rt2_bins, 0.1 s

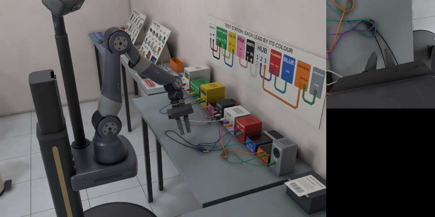R 405 -67 855, 9 -42 -91, -98 -19 -1, 25. Base. Camera -89 -1303 1638, 27 85 -45, 95 -32 -4

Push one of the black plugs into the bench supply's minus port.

0 128 128 121 129 129 128 198 128 128 128
